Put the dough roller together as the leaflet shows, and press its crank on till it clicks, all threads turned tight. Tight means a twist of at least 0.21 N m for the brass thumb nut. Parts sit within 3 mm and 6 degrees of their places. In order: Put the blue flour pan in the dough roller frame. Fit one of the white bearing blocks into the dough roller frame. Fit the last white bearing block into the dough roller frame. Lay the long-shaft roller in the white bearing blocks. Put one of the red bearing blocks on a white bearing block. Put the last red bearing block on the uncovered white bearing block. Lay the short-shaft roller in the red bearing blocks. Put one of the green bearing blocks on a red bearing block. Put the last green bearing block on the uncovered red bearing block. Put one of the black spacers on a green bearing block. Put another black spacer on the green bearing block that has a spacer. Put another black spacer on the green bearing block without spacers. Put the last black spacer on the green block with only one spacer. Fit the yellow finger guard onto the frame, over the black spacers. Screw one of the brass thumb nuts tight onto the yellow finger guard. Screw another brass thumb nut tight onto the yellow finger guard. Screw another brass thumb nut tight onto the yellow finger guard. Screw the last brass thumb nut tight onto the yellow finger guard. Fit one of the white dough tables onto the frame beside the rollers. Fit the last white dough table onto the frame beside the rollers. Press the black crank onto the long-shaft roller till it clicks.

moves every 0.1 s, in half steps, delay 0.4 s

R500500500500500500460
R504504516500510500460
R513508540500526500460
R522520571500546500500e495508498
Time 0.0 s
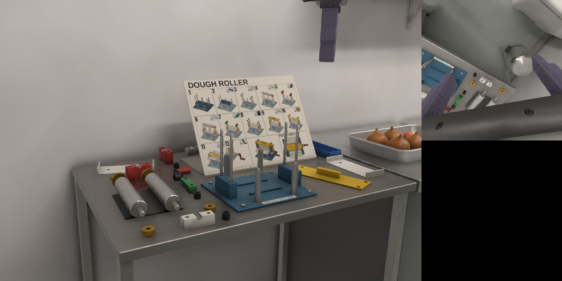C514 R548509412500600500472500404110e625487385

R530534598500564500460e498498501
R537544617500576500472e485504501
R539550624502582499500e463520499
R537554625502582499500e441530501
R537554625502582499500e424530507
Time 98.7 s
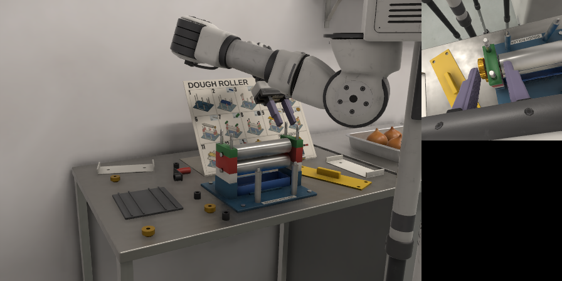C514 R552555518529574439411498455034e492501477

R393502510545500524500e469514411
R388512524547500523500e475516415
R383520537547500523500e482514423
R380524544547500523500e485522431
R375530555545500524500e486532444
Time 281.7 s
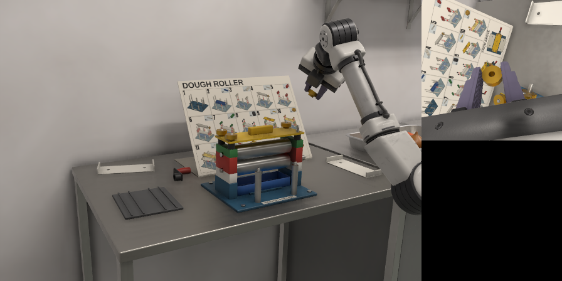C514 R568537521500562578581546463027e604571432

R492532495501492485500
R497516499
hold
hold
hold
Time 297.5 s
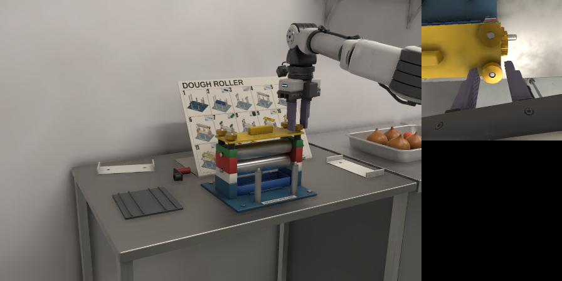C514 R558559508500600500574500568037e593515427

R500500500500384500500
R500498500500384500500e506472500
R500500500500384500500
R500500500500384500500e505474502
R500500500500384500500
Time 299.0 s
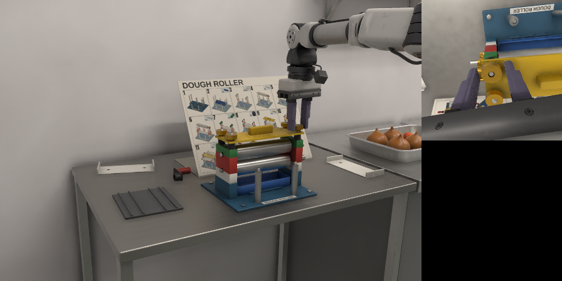C514 R558559508500600499425499434037e597497428

R500500500500384500500e497508499
R500500500500384500500e497508499
R500500500500384500500
R500500500500384500500e499504498
R500500500500392500500
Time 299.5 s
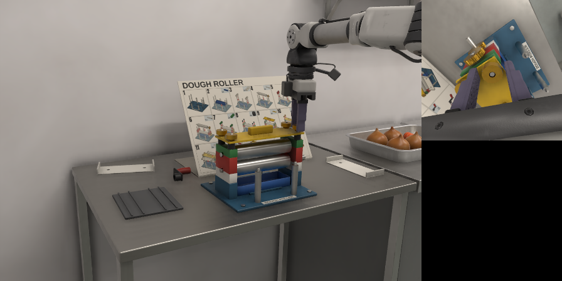C514 R558559508500600500520500402037e597496428

R500500500502432499500
R500500500500474500500
hold
hold
R500500500501504502463
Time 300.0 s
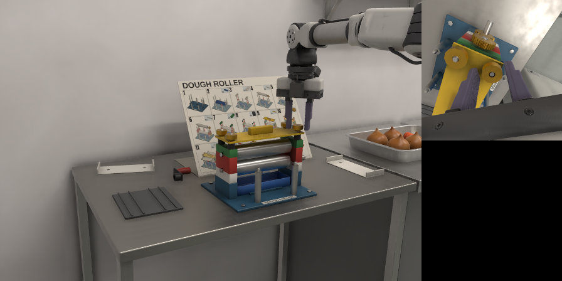C514 R558559508500600499594500467037e597497428

R500500500501506502500
R500500500500506500500
R500500500499514498500
R498500501500552500500
R498500501500590500500
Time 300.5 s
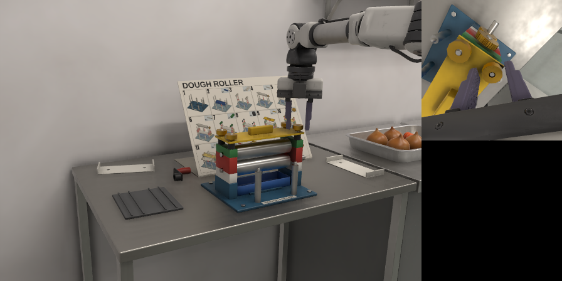C514 R558559508500600500597500477037e597496428

R498500501500612500500e492530496
R500500500500616500500
R500500500500616500500e495524498
R498500501500616500500
R498500501500616500500e494524500
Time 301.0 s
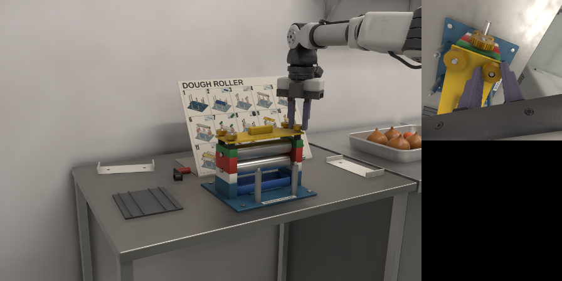C514 R558559508500600499583500444025e596500427

R498500501500616500500
R498500501500616500500e494520502
R500500500500616500500
R500500500500616500500e494522502
R500500500500616500500
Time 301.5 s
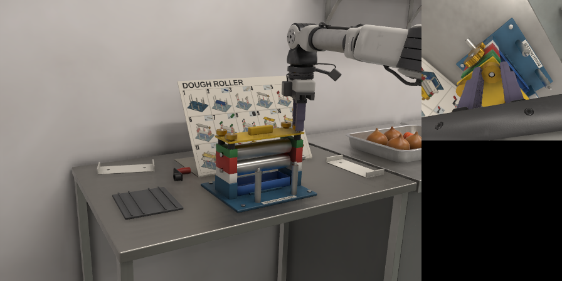C514 R558559508500600500493500400025e595507427

R498500501500616500500e495516504
R498500501500616500500
R500500500500616500500e497512503
R500500500500616500500
R500500500500616500500e502486499
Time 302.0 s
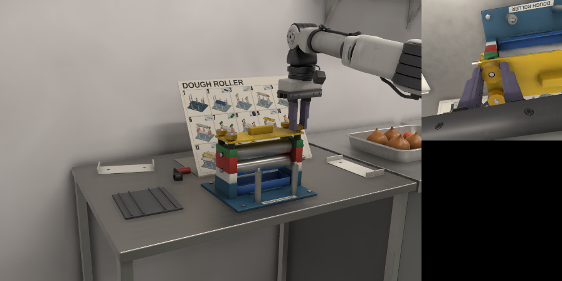C514 R558559508500600500410500456025e593513427

R500500500500616500500e504478499
R500500500500616500500
R500498500500616500500e498512501
R500498500501618502500
R500498500501618502500e502492499
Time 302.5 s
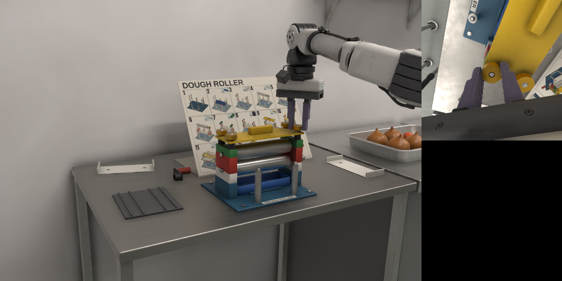C514 R558559508500600500417500556025e593515427

R500498500500616500500e504478499
R500498500500616500500e502488499
R500498500500616500500
R500498500500608500500e498512501
R500498500500570500500
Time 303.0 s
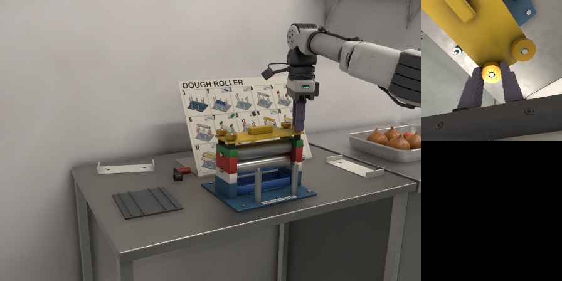C514 R558559508500600500508500600025e593516427

hold
hold
R500498500500500500500
R500498500500500500512
R500498500500496500500
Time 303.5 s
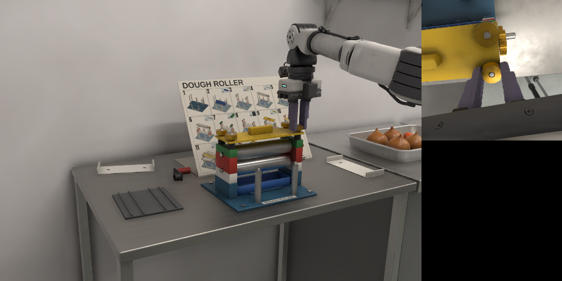C514 R558559508500600500584500554025e593516427

R500498500500494500500
R500500500500494500500
R500500500500486500500
R500502500500448500500
R500502500500410500500e502488499
R500500500500390500500
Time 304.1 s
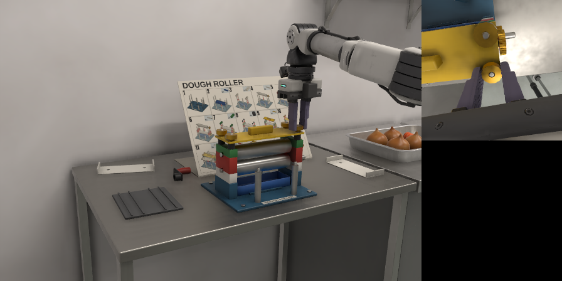C514 R558559508500600500584500555033e593516427

R500498500500384500500e505480496
R500500500500384500500
R500500500500384500500e506476498
R500500500500384500500
R500500500500384500500e506476498
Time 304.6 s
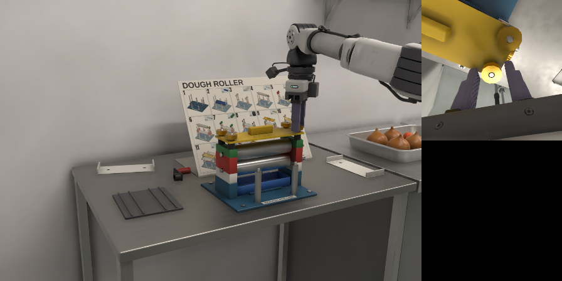C514 R558559508500600500533500594037e593514427

R500500500500384500500
R500500500500384500500e506474500
R500500500500384500500
R500500500500384500500e507472502
R500500500500384500500
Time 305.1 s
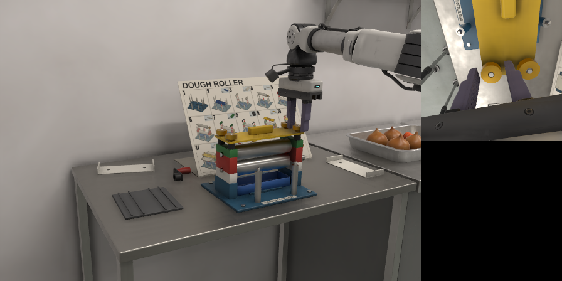C514 R558559508500600500434500576037e594509427

R500500500500384500500e506472504
R500500500500386500500
R500500500500386500500e508466505
R500500500500384500500
R500498500500384500500e502496499
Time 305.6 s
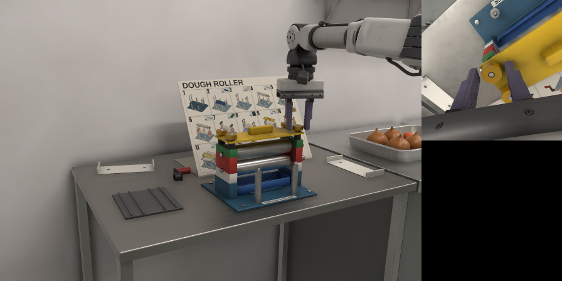C514 R558559508500600500402500481037e596502427

R500498500500384500500
R500500500500384500500
R500500500500384500500e499504498
R500500500501384502500
R498500501500384500500e499504498
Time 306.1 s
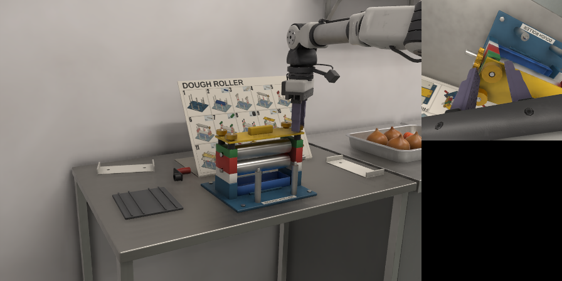C514 R558559508500600499467500406037e597496428

R500500500500384500500e499504498
R500500500502384499500
R500500500500392500500
R500500500500430500500
hold
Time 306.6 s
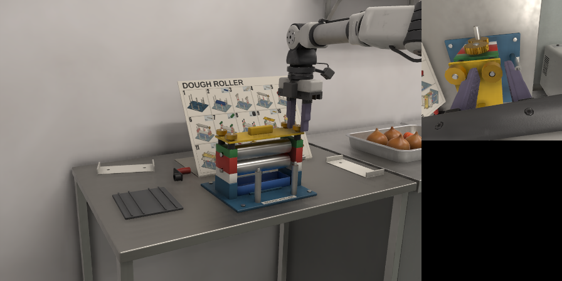C514 R558559508500600499566499425037e597496428

hold
hold
R500500500500504500463
R500500500500506500500e503494501
R500500500500506500500
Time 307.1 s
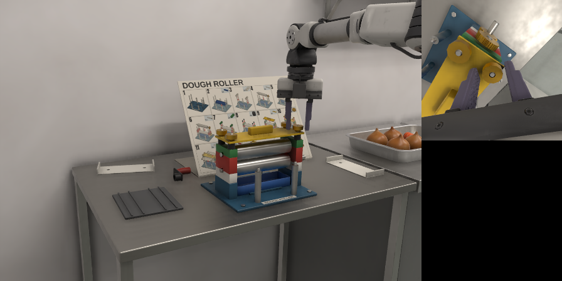C514 R558559508500600500597500477037e598495428

R500500500500514500500
R498500501500552500500
R498500501500590500500e493528492
R498500501500612500500
R498500501500616500500e492528496
R498500501500616500500
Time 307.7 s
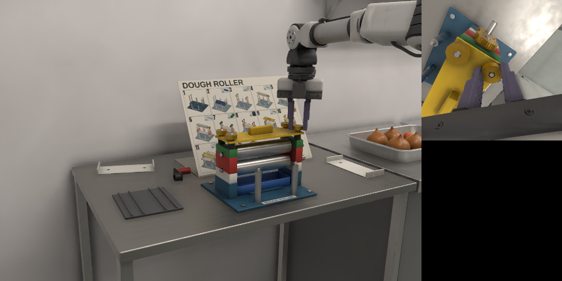C514 R558559508500600500596500471025e598494428

R498500501500618500500e494526496
R498500501500618500500
R498500501500618500500e494522500
R498500501500616500500
R498500501500616500500e494526500
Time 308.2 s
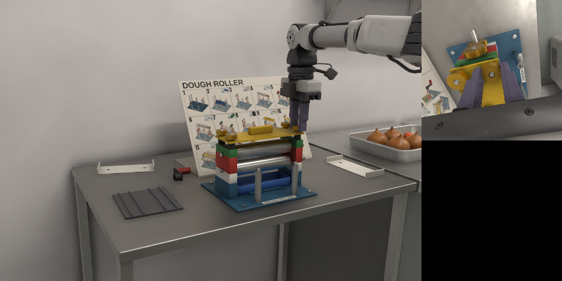C514 R558559508500600500534499406025e596502427

R498500501500618500500e496522500
R498500501500618500500
R498500501500616500500e494522502
R498500501500616500500
R498500501500618500500e496518501
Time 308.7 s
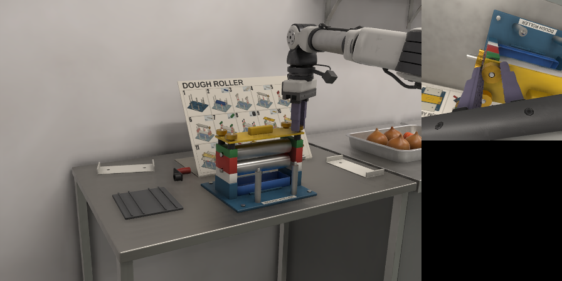C514 R558559508500600500436500423025e594509427

R498500501500618500500
R500500500500616500500e497512503
R500498500500616500500
R500498500500616500500e502492499
R500498500500616500500e504478499
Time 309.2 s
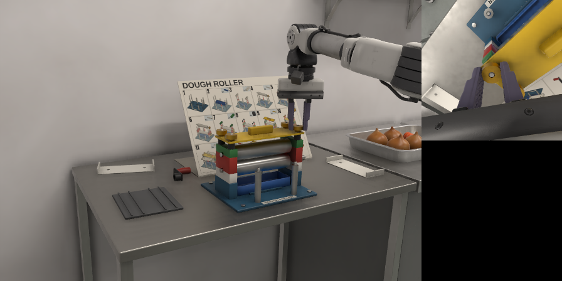C514 R558559508500600500402500518025e593514427

R500498500500616500500
R500498500500616500500e498508501
R500498500500616500500
R500498500500616500500e497510503
R500498500500616500500
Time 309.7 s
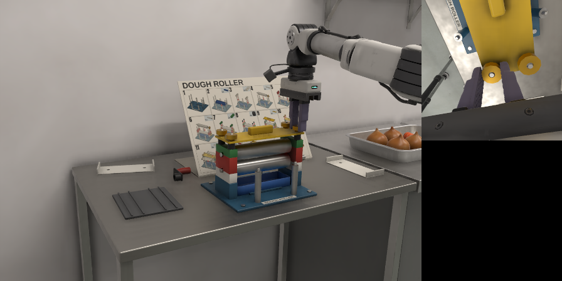C514 R558559508500600500466500594025e593514427

R500498500500608500500e497512503
R500498500500570500500
hold
hold
hold
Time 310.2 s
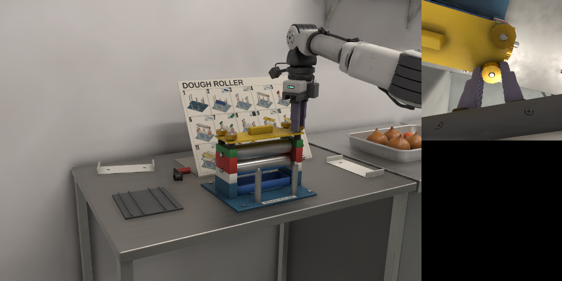C514 R558559508500600500565500576025e592518427

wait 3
R500496500
hold
hold
R500496500500498500512
R500496500500494500500
R500498500500494500500
R500500500500486500500
R500502500500448500500e502490499
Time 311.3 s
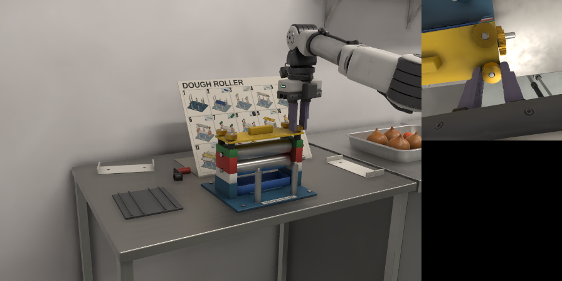C514 R558559508500600500585500553025e592519428

R500502500500408500500
R500500500500388500500e503486497
R500500500500384500500
R500500500500382500500e504478499
R500500500500382500500
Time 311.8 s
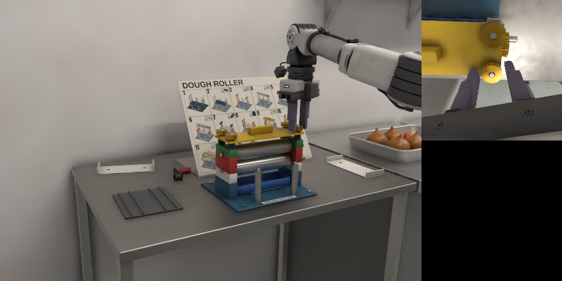C514 R558559508500600500567500574037e592518428

R499498498500384500500e504480499
R499500498500384500500
R500500500500382500500e504480499
R503502501500382500500
R500500500500384500500e506478498
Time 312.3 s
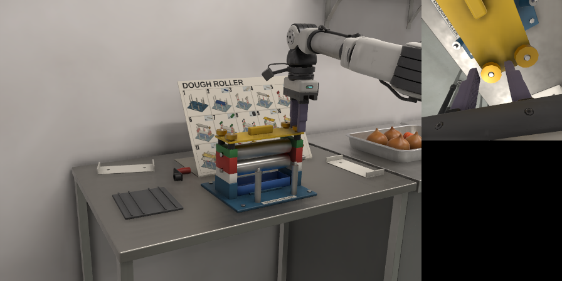C514 R558559509500600500469500595037e593514427

R500500500500384500500e506474500
R500498500500382500500
R501498502500382500500e506474500
R500500500500382500500
R500500500500384500500e507470502
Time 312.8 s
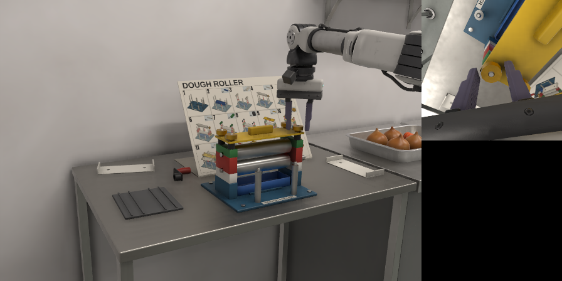C514 R558559508500600500402500520037e594509427

R500500500502384499500
R500500500500384500500e510466503
R500500500500382500500
R498498501500382500500
R500500500500382500500e501500497
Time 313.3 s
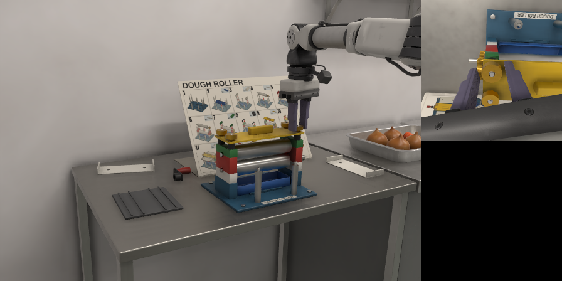C514 R558559508500600499435500424037e596502427

R500500500500392500500
R500500500500430500500
hold
hold
hold
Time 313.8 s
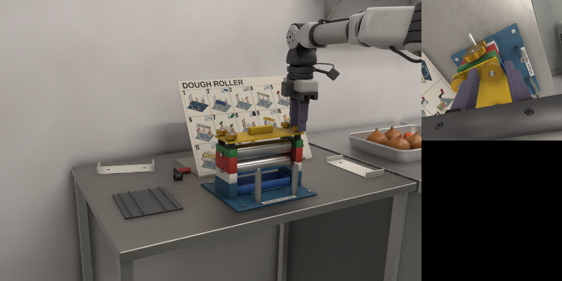C514 R558559508500600499534499406037e597496428

hold
hold
R500502500
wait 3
R500500500500502500463
R500500500500504500500
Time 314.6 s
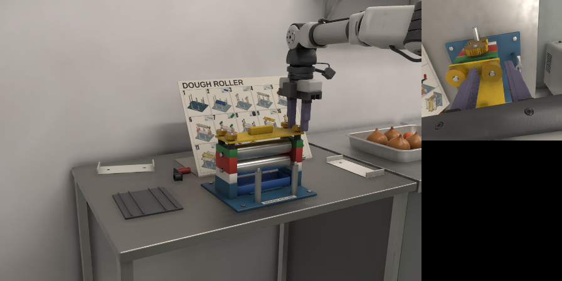C514 R558559508500600499553499415037e597496428

R500500500500506500500
R500500500500514500500
R501500502501548502500
R501500502500584500500e494522496
R500500500500602500500
R500500500500606500500e494526496
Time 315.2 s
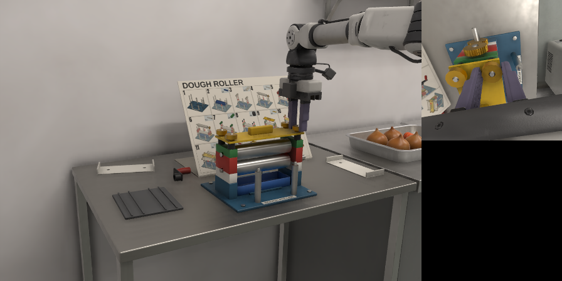C514 R558559508500600499550499414026e597497428

R500500500500606500500
R500500500500606500500e495522498
R500500500500604500500
R500500500500604500500e496520500
R500500500500606500500
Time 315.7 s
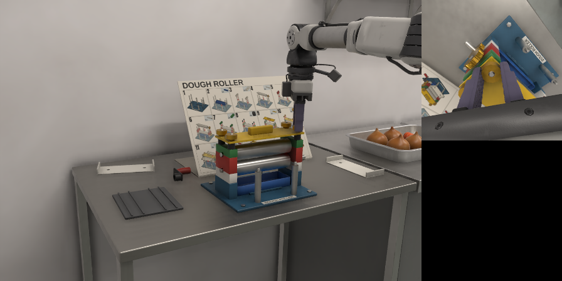C514 R558559508500600499483499401025e596502427

R500500500500606500500e496516501
R500500500500606500500
R500500500500606500500
R499500498500606500500e496518501
R499500498500598500500
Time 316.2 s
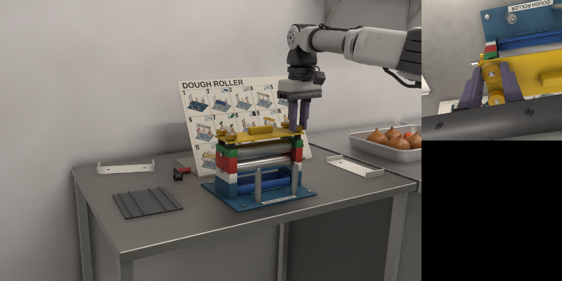C514 R558559508500600500410500457025e594508427

R499500498500564500500
hold
hold
hold
R500500500498528501500e499496503
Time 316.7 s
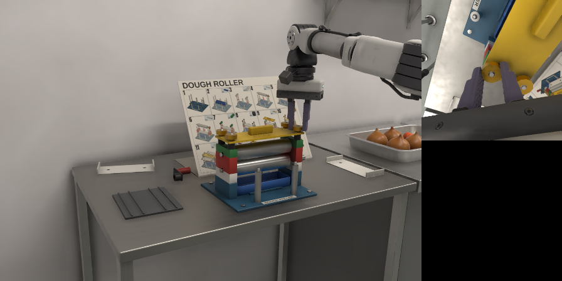C514 R558559508500600500412500547025e593513427

R499500498498556501500
R499500498500568500500
R497500499500564500500e498510501
R497500499500542500500
hold
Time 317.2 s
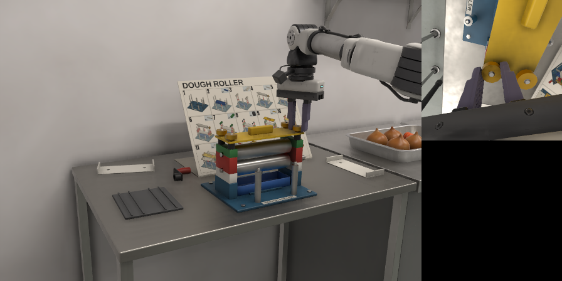C514 R558559508500600500422500563025e593514427

hold
hold
R498500501500530500500
R498500501500554500500e500502500
R498500501500544500500
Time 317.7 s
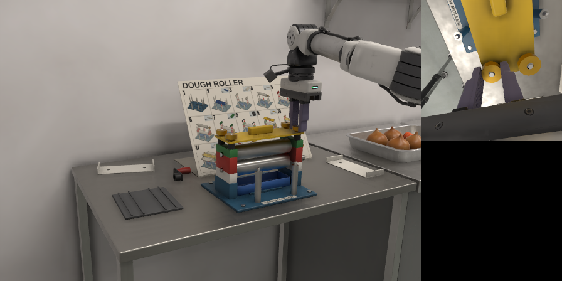C514 R558559508500600500455500589025e593516427

R498500501500520500500
R500500500
hold
R500500500501508502500
R500500500501532502500
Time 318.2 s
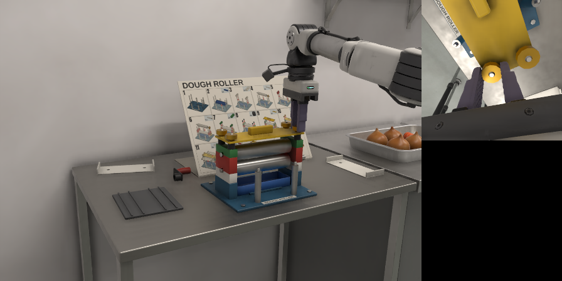C514 R558559508500600500477500597025e593516427

R500500500500554500500e500496500
R500500500500544500500
R500500500500520500500
hold
hold
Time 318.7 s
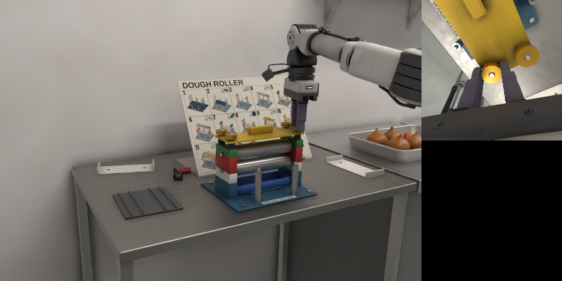C514 R558559508500600500486500599026e593517427

R500500500500502500514
hold
hold
hold
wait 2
R500496500e502490499
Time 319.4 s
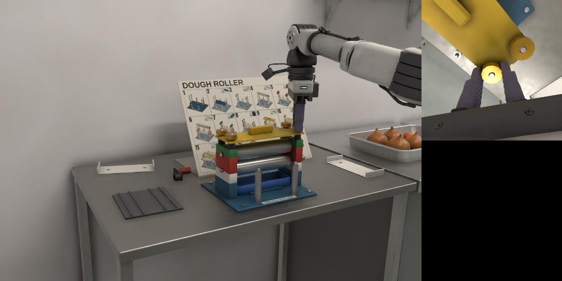C514 R558559508500600500505500600027e593516427

R503478501500498500500
R510460503500496500500
R532468512500490500500
R561490522500484500500
R588518531500480500500e501494502
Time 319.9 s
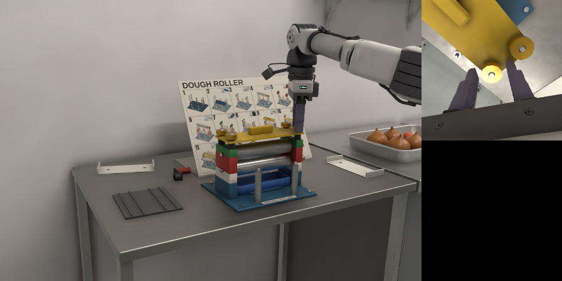C514 R558559508500600500506500600041e593515427

R603538537500476500500e498498505
R610552538499474498500e492506512
R611558540499474498500e485510518
R608562539501474497500e481516530
R606564538502474499500e478516538
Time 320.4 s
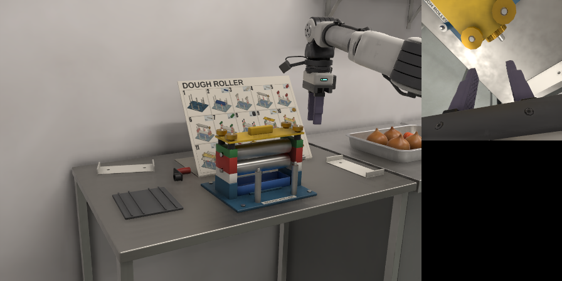C514 R572556514499600500493500600041e593512427

R604568538500474500500e470520547
R600570535500476500500e469520560
R589564533501478497500e472522564
R574556526501482497500
R554544519500486500500
